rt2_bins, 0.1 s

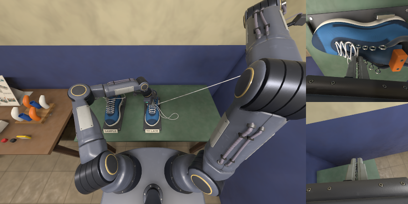R 438 -481 532, -9 -63 -77, -99 14 0, 3. L 498 -1 155, 0 -30 -95, 99 -16 5, 4. Base. Head 0 54. Camera 47 -1 802, 59 0 -81, 0 -100 0

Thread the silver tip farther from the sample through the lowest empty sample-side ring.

0 128 128 128 128 128 128 255 128 130 127 128 128 128 255 128 128 128 128 128
